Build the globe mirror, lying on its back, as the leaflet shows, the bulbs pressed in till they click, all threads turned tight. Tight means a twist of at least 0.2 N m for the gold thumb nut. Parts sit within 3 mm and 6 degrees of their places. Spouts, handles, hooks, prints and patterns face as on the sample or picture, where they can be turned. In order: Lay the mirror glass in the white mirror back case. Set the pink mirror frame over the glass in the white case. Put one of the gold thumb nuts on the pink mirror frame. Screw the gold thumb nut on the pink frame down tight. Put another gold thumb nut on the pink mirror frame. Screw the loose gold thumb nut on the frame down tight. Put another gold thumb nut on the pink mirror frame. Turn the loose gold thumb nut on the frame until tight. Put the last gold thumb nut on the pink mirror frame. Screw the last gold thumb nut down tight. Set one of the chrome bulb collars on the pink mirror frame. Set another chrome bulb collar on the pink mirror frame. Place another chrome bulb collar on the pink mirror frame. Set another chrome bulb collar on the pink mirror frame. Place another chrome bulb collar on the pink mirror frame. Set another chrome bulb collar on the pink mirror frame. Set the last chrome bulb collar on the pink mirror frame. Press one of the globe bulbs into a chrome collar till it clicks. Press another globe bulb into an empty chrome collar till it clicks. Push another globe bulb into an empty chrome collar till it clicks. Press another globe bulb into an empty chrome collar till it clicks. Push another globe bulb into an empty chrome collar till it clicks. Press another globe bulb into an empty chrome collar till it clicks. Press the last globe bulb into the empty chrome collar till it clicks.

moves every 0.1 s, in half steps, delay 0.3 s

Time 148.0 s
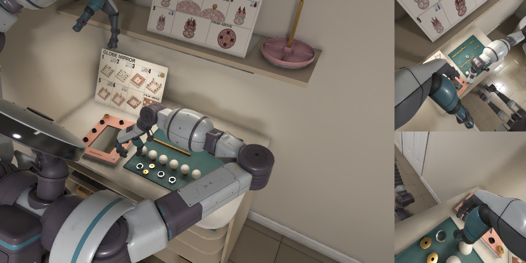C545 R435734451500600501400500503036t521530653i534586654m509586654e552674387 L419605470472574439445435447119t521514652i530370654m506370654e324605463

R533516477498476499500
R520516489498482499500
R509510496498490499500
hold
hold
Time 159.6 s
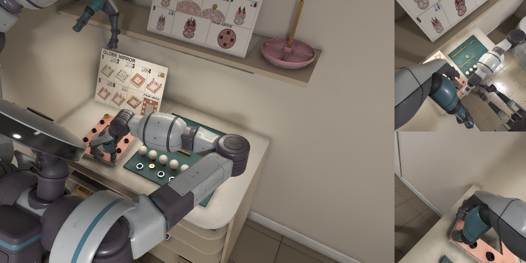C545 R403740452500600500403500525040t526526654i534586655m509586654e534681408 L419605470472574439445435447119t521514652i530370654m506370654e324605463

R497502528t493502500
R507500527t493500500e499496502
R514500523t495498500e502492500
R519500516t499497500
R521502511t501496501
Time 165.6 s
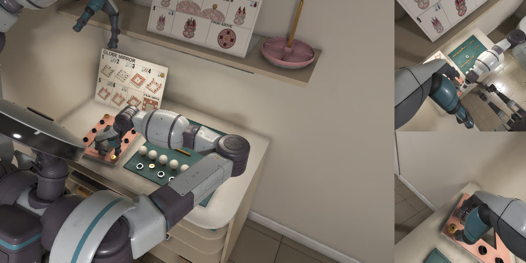C545 R407741458500600500403500525037t518529653i534586655m509586654e535681406 L419605470472574439445435447119t521514652i530370654m506370654e324605463

R514500497t501503500
Rt499503499
R500500500
Rt498501500
R498500499t499500500
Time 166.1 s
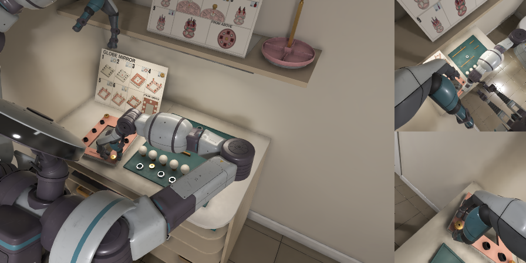C545 R410741454500600500403500525038t524527654i534586655m509586654e539682403 L419605470472574439445435447119t521514652i530370654m506370654e324605463

R484500494
R470500489e484494519
R468500488e484494519
R471500491t500503500e486496516
R472500497t500507499
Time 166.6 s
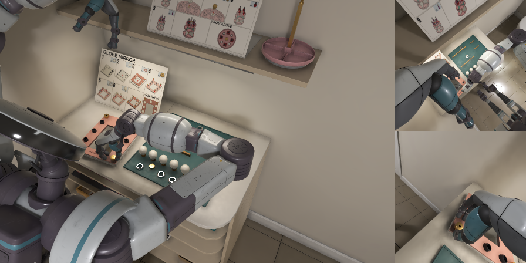C545 R408741453500600500403500525037t522529653i534586655m509586654e538682404 L419605470472574439445435447119t521514652i530370654m506370654e324605463

R472500505t499509499
R477502514t498511499
R481502521t496510499
R491502527t494507499
R499502529t493504499
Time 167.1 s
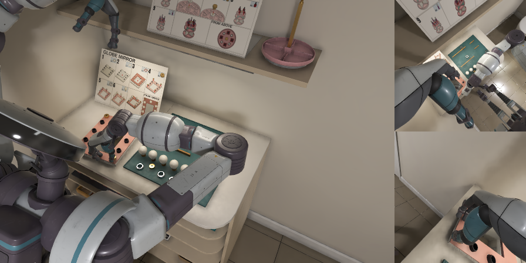C545 R401740452500600499403500526039t525526654i534586655m509586654e533681409 L419605470472574439445435447119t521514652i530370654m506370654e324605463

R506502525t496500499
R512500522t500496500
R519498516t502495501
R521500511
R523500502t502496501e517494485
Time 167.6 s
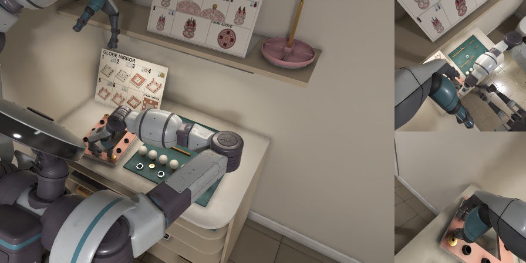C545 R400741459500600500403500525031t520535652i534586655m509586654e530681411 L419605470472574439445435447119t521514652i530370654m506370654e324605463

R526502495t501494501
R524502488t502493501
R519502479t502492501
R512500474
R503500472t505496501
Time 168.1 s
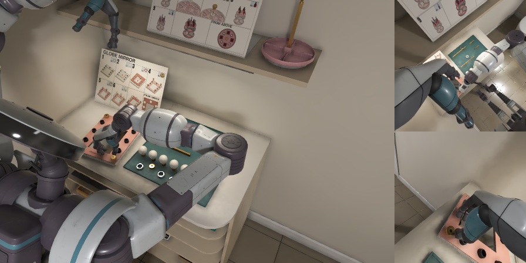C545 R406741460500600500403500525032t520533653i534586655m509586654e533681409 L419605470472574439445435447119t521514652i530370654m506370654e324605463

R493500473t505500500
R488500476t503502500
R481502482t502504500
R477502490t501506500e489494513
R475500498t500506499
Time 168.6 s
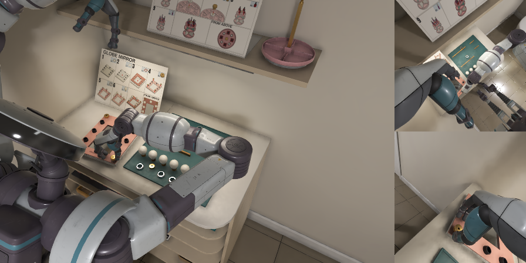C545 R407741454500600500403500525042t522523654i534586655m509586654e537681405 L419605470472574439445435447119t521514652i530370654m506370654e324605463

R474498505t499508499
R476500512t497508499
R483500521t496507499
R490500525t495505499
R499500529t494503499
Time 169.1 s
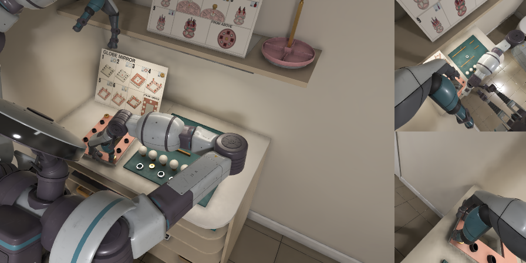C545 R401741452500600500403500526038t526527654i534586655m509586654e533681408 L419605470472574439445435447119t521514652i530370654m506370654e324605463

R507500527t495500499
R512502524t498498500
R517500516t500496501
R523500510t501495501
R525500502t501496501e517494485
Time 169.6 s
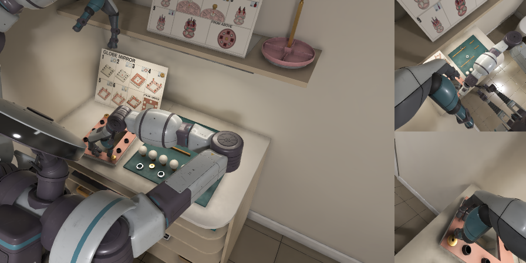C545 R400741459500600500403500525031t520535652i534586655m509586654e530681411 L419605470472574439445435447119t521514652i530370654m506370654e324605463

R526500495t501495501
R524500488t502494501
R519502479t503494501
R512502474t503495501
R505502472t504497501
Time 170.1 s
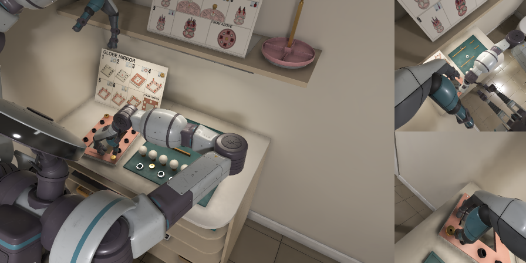C545 R406741460500600500403500525034t519532653i534586655m509586654e533681408 L419605470472574439445435447119t521514652i530370654m506370654e324606463

R509500479t504500500
R516500490t503502500
R514500497t500503499
Rt499503499
Rt498502500
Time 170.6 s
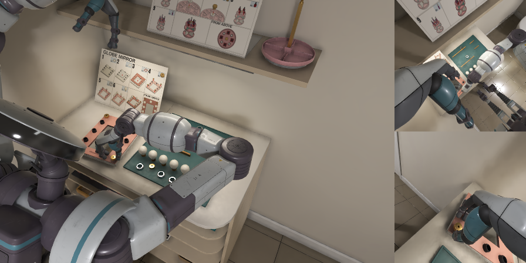C545 R409741454500600500403500525039t523526654i534586655m509586654e538682404 L419605470472574439445435447119t521514652i530370654m506370654e324605463

hold
R500500500500498500500t499501500i499497500m500499500
R502500500500480500500t500504500m500497501
R504502501500460500500t500505499i500497499m500499500
R502502501500442500500t500501500i500499500m500499500e475514523
R500502502500430500500t500501500i500499500m500498500
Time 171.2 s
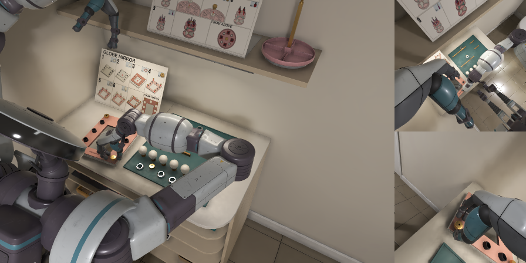C545 R410741454500600500403500525036t521529654i534585655m509586654e539682403 L419605470472574439445435447119t521514652i530370654m506370654e324605463

R499502502500430498500t500505499i500497499m500496499
R499502502498438499500t500501500i500499500m500499500
R500500500498462499500i500501500e472504526
hold
hold
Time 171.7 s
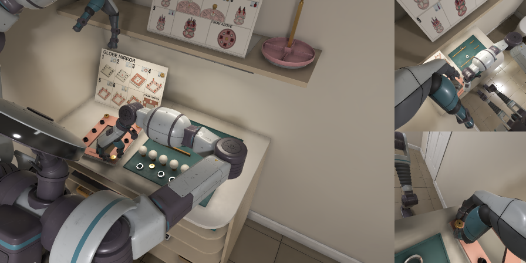C545 R411741454500600501404500473028t522534653i534582654m509582654e532686409 L419605470472574439445435447119t521514652i530370654m506370654e324605463

hold
R500502500500504500500t500501500i500499500m500498500
R498504500500506500500t500505500i500495500m500495500
R498504500500506500500t500508500i500492500m500491500
R500500500502508500500t500510500i500490500m500495500
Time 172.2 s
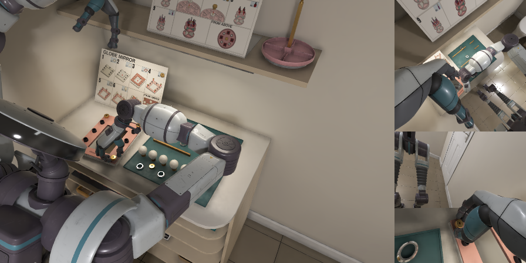C545 R411741454500600500410500457028t522534653i534582654m509583654e528687412 L419605470472574439445435447119t521514652i530370654m506370654e324606463

R500500500500520500500t500499500i500501500m500495500
R500500500500530500500t501505498i499497498m500497498
R501500498500540500500t502518494i498491497m499492496e529484476
R501500498500548500500t504529490i498486496m499488494
R501500498500552500500t505531488i498485495m499487494
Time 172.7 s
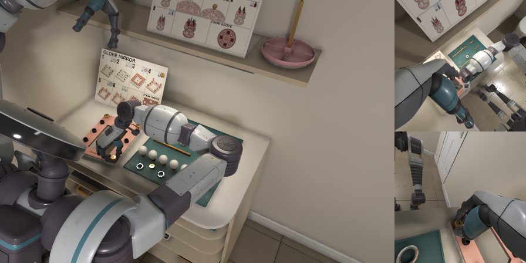C545 R411742454500600500406500466018t521538654i534577655m509576655e530687411 L419605470472574439445435447119t521514652i530370654m506370654e324606463

R500500498500552502500i497484494e527476477
R499498496502550501500
R499498496502550501500t507530489m499490496
R498498499500552500500i497483494
R498498499500552500500
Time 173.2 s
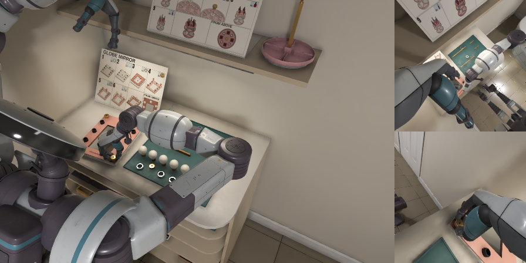C545 R411742454501600499400501509013t519541652i534576654m509572653e537682405 L419605470472574439445435447119t521514652i530370654m506370654e324606463

R498498499502550500500
R497500497502550500500
R497498497502552501500e496514501
R498498499502552501500
R496498499500552500500
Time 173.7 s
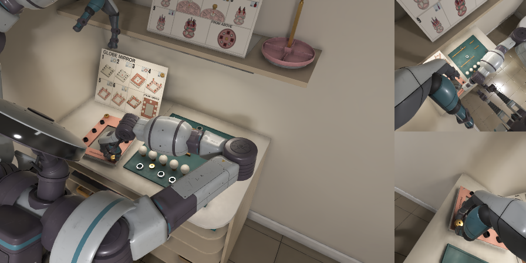C545 R411742454501600499415501553012t520541653i534576654m508570653e540679402 L419605470472574439445435447119t521514652i530370654m506370654e324606463

R496498499500552500500
R496498499502552500500e470516528
R498498500501550498500
R498498500501550498500
R498498500500552500500i497482494m500493497
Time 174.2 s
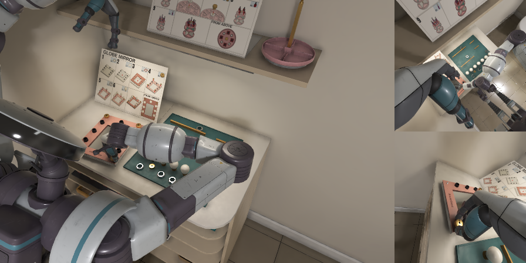C545 R411742454499600499449501586012t520541653i534577655m508570653e538685403 L419605470472574439445435447119t521514652i530370654m506370654e324605463

R498498500500552500500e452516537
R498498500501552498500
R499498502501552498500e443512542
R498498500500552498500e444488546
R498498500500552498500t509530489i496482493e445458549
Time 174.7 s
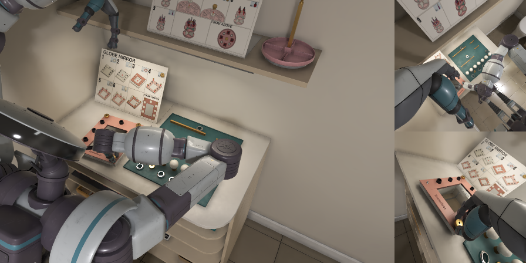C545 R411742453499600499490501599012t520541653i534577655m508570653e528690411 L419605470472574439445435447119t521514652i530370654m506370654e324605463

R499498502500552498500e442444548
R499498502500552498500e444436546
R500498500499550496500e445438541
R500500500500494500500t512530488m500489495e505510495 L500500500
hold
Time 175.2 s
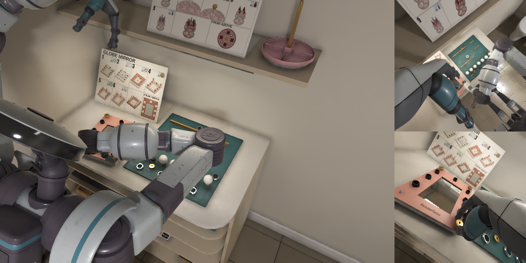C545 R410742453499600500540500591012t518541652i534576655m508572654e515685422 L419605470472574439445435447119t521514652i530370654m506370654e324605463

hold
Rt507529489m500490496
hold
hold
R500498500500512498500e487482512
